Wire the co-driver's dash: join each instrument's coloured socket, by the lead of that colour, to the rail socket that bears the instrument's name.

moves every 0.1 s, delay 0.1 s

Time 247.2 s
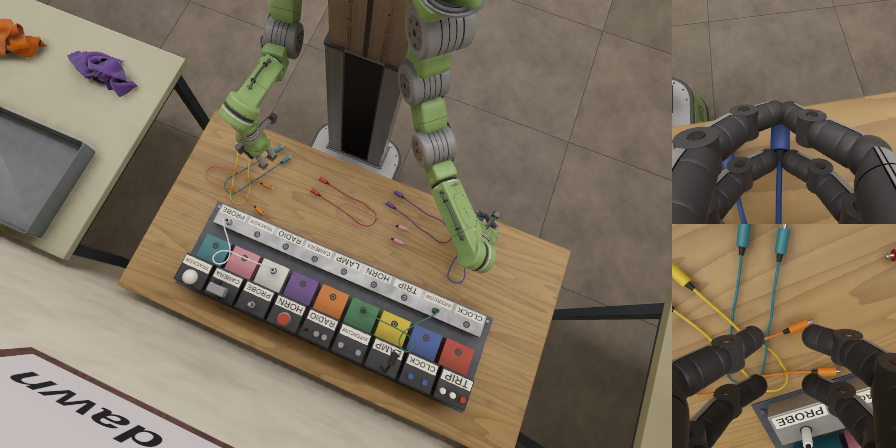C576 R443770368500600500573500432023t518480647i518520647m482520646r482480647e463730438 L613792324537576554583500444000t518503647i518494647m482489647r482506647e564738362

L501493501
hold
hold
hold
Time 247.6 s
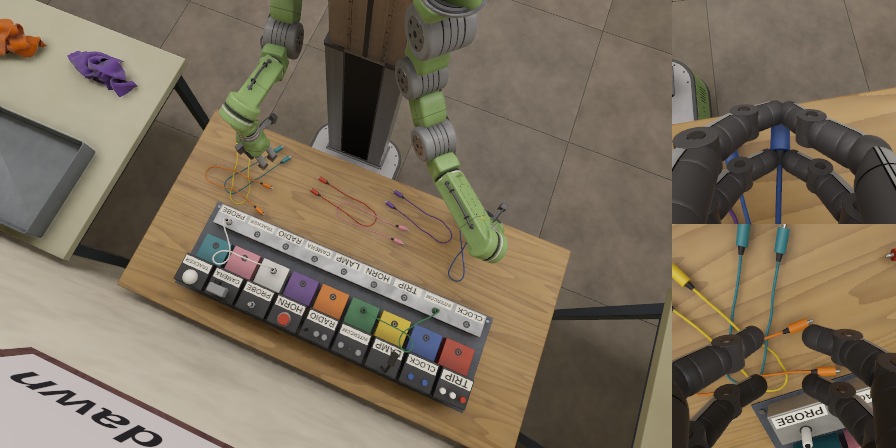C576 R443770367500600500573500432023t518480647i518520647m482520646r482480647e463730438 L614788324533581548583500444000t518503647i518494647m482489647r482506647e564738365

hold
hold
hold
hold
hold
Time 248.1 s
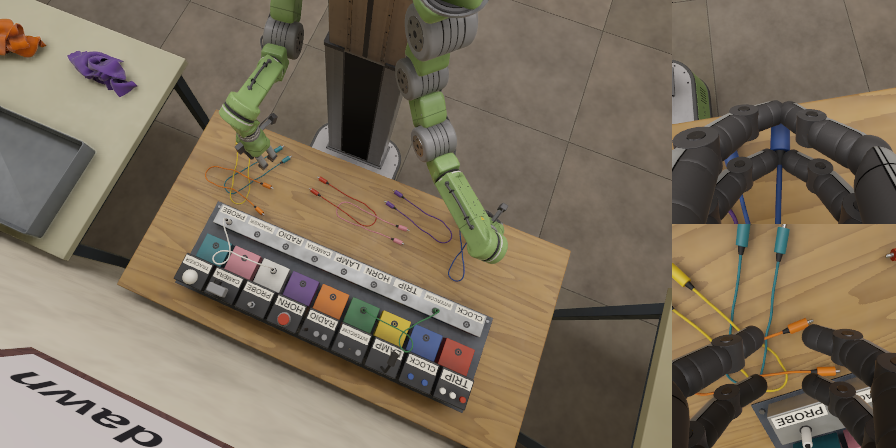C576 R443770368500600500573500432023t518480647i518520647m482520646r482480647e463730438 L614788324533581548583500444000t518503647i518494647m482489647r482506647e565737365

hold
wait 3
L498494493497495502500
L496490484494490504500
L496486479491486504500
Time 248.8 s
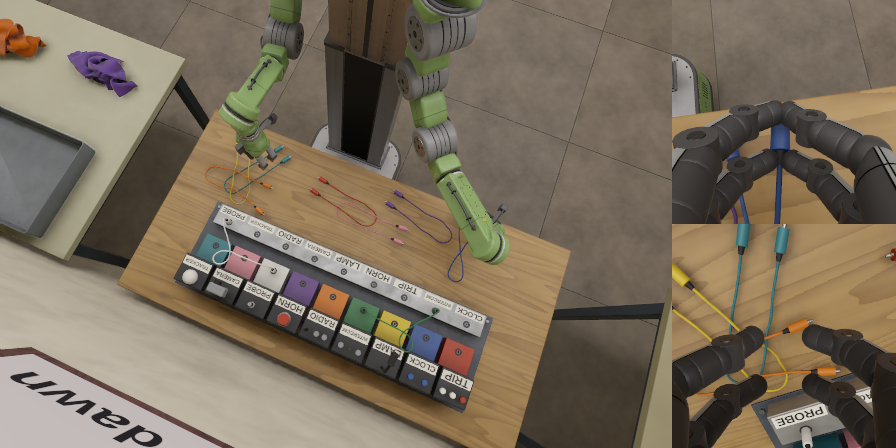C576 R443770368500600500573500432023t518480647i518520647m482520646r482480647e463730438 L613787322529583548585500447000t518503647i518494647m482489647r482506647e565737364

L496487479490485504500
L496487480489484505500
L495488480489484504500
L494488481489484503500
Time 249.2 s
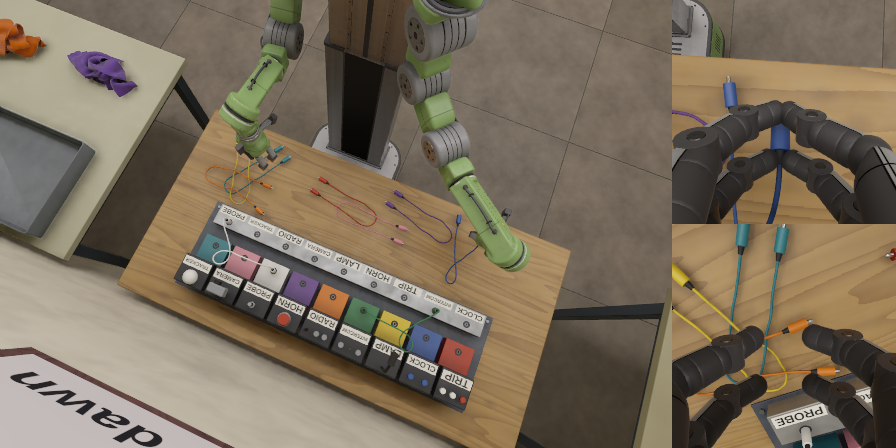C576 R443770367500600500573500432023t518480647i518520647m482520646r482480647e463730438 L611783313514590540594500467000t518503647i518494647m482489647r482506647e569729358

L494487480488484503500
L494487480488484502500
L494488480489484501500
L493488480488485501500
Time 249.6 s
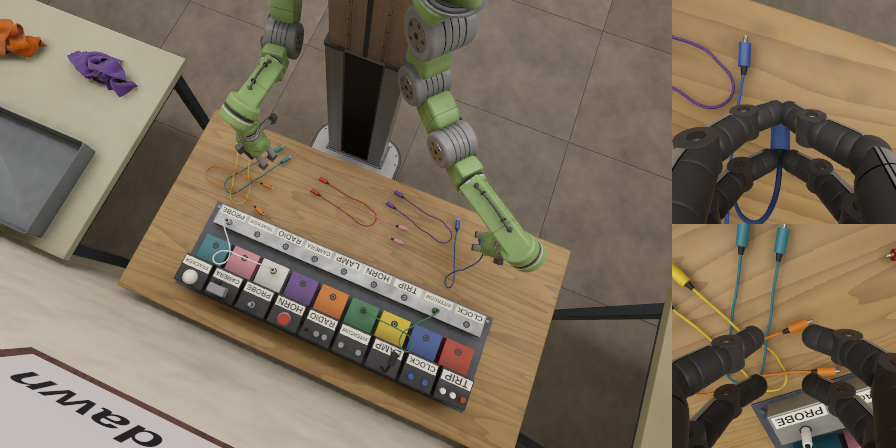C576 R443770368500600500573500432023t518480647i518520647m482520646r482480647e463730438 L608778304503596527599499489000t518503647i518494647m482489647r482506647e572724356

L493489480488485501500
L493489479488484500500
L493489479488484499500
L492489479488484498500
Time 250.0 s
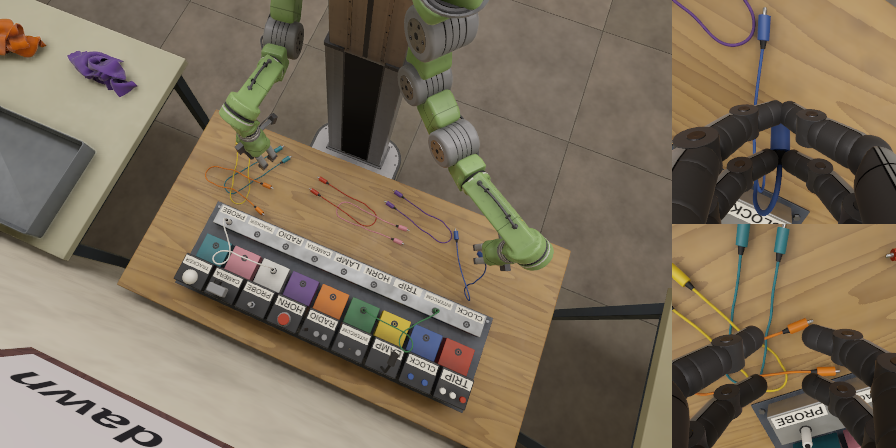C576 R443770367500600500573500432023t518480647i518520647m482520646r482480647e463730438 L606774294499599511599500512000t518503647i518494647m482489647r482506647e572722355

L492490478489484497500
L492492477489484497500
L492493477489485496500
L491495476489485495500
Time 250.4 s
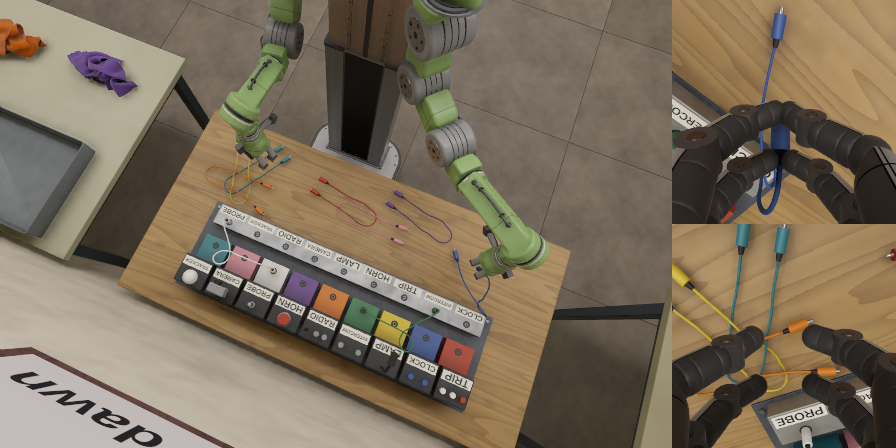C576 R443770368500600500573500432023t518480647i518520647m482520646r482480647e463730438 L603771284502600496594500534000t518503647i518494647m482489647r482506647e571722356

L491495475489485495500
L491497475489484495500
L491498475490484494500
L491500474490484493500
